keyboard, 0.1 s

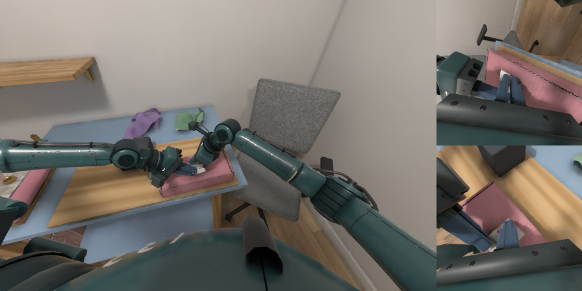R -96 438 362, -59 79 13, 20 -1 98, 0. L -91 429 310, 71 67 22, -64 74 -18, 6. Base. Camera 513, 0 70 71, 100 0 0

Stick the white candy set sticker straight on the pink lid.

L> a4 r3 z2
